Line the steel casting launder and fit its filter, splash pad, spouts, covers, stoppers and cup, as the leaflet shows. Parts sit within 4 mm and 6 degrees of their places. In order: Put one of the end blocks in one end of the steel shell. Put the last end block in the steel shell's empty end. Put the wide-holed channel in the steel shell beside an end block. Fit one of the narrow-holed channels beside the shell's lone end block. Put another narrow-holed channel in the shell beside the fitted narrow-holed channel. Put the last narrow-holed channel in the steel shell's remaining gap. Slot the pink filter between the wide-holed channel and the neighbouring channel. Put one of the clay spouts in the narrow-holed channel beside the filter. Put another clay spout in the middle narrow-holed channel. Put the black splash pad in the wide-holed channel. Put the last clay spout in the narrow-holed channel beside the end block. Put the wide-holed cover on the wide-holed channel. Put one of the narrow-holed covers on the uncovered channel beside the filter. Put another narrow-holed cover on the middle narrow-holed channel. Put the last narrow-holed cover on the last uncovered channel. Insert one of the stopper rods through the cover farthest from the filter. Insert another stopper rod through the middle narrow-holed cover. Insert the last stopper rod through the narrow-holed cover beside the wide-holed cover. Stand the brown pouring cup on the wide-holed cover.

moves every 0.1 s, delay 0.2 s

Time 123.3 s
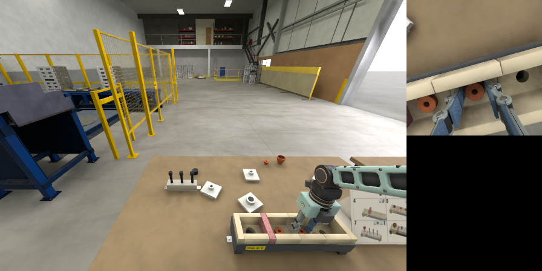C527 R599639327501600500600499501040e586518257

R490457508500500500522
R477470520
R464488531
R458498538
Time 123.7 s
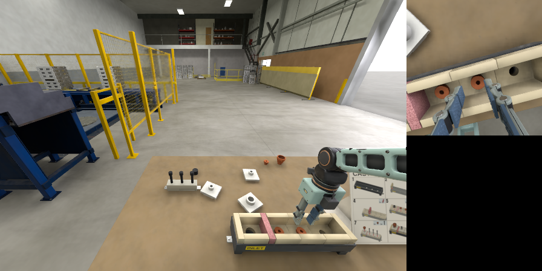C527 R596623330502600501600498500041e578513253

R457500538
R458500537
R458500537501499501500
R457500538
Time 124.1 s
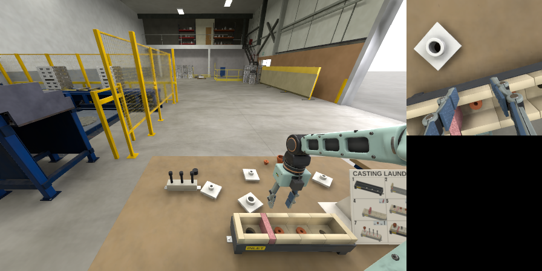C527 R578622345501600500600499501062e577513264

R457500537e496507536
R458500537501500500500
R458500538502500500500
R457501537
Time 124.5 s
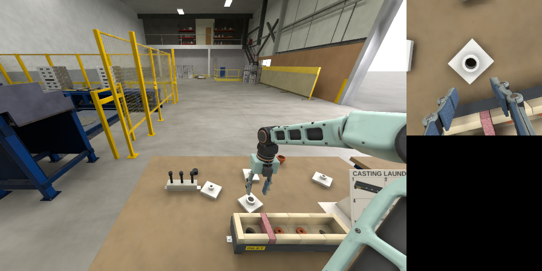C527 R560622361501600500600499501062e577516280

R458501536
R458500537
R458500538
R458500536
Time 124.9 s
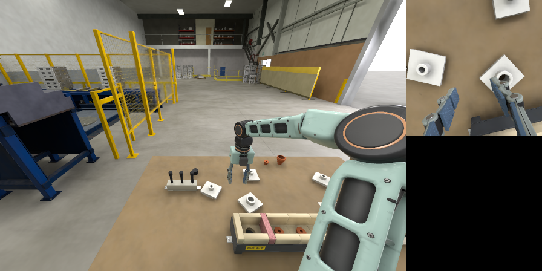C527 R541622377501600501600499501062e573522297

R458500536502500500500e482524537
R458501537e481528537
R458501537e478532537
R458500537e471532535
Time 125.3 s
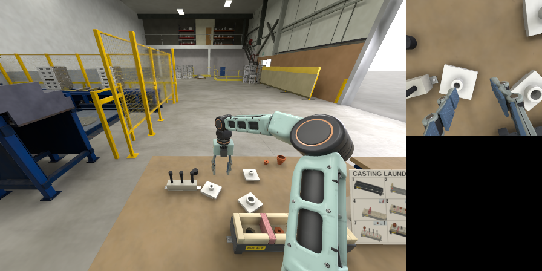C527 R522621393501600502600499501062e566532315

R460500535e467532531
R471501525e478529523
R482501514502499500500e493526516
R486500508502498500500e503537517
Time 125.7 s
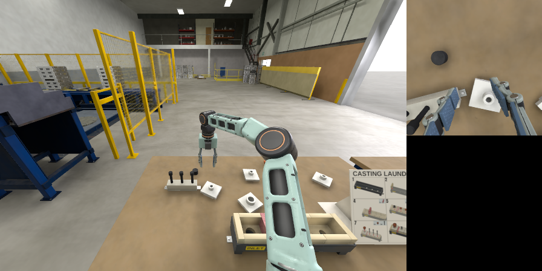C527 R505622408500600502600500501062e553547331

R490500508501500500500e504550520
R498501508e504538512
hold
hold
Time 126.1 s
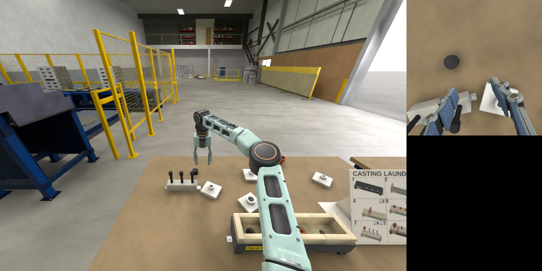C527 R499622412500600503600500501062e551563339

hold
R500501500
hold
hold
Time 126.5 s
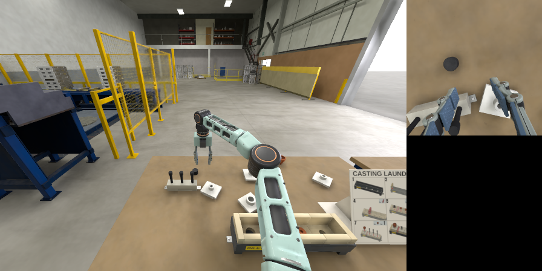C527 R500622412500600503600500501062e551567340

R503498490e512493495
R506497479e524485489
R511495466e536483484
R513495458e542483479
R514495454e541485477
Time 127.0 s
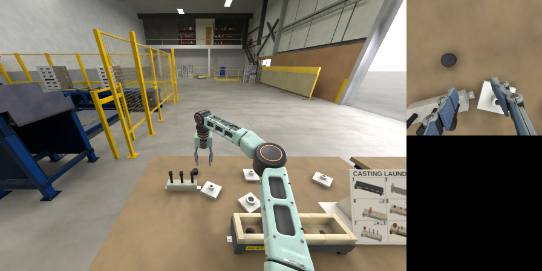C527 R501621408501600504600499501062e556563338

R515494451499501501500e539487476
R514494451e536488475
R514494452e531489475
R514494452e529489474
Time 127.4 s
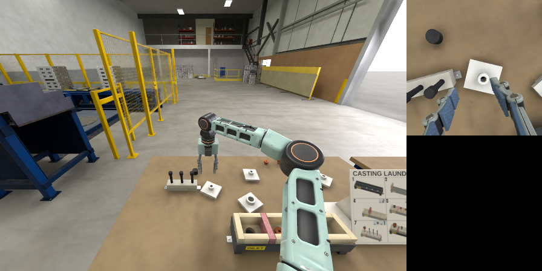C527 R507619388500600505600500501062e574556328

R514494452e527491474
R514494452e526492472
R514494452e524493471
R514493452e523493470
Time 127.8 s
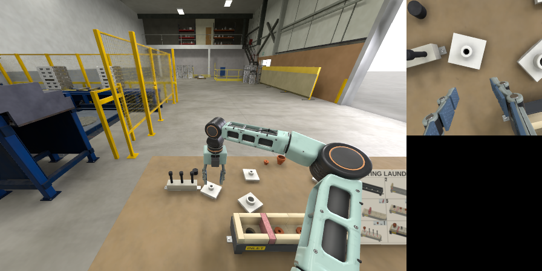C527 R514617367500600505600500500062e588551316

R514493453e522496471
R513494456e520498472
R512495460e517499474
R509496469e513500480
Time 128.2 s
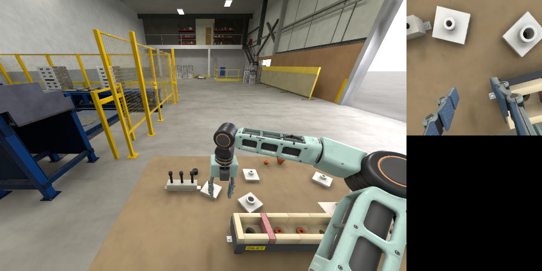C527 R519615349500600505600500500062e598548303

R506497479
R503499490
hold
hold
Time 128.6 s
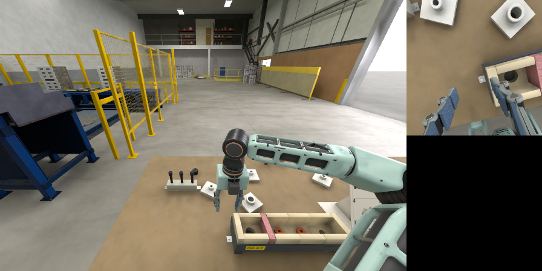C527 R524613333500600504600500500062e604548293

R499499501
hold
R500499500
R502497501501500500500
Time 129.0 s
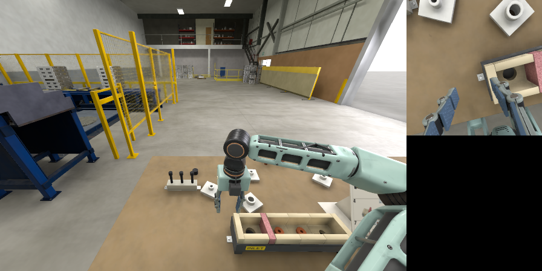C527 R524613332500600504600500500062e605548293

R503493501e501494491
R505489501502501501500e501490485
R506485501503502501500e501487480
R507483502504502501500e499484477
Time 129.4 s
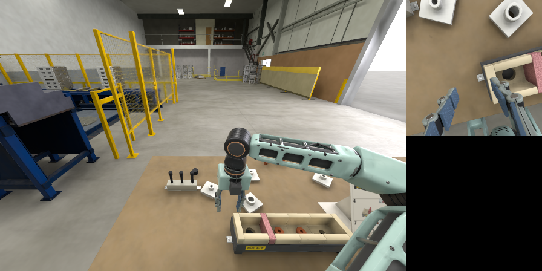C527 R525612332500600504600500500062e605547291

R507480502504502501500e497481473
R507478500504502500500e495479469
R507476500505502500500e492477466
R507474500506502499500e488475463
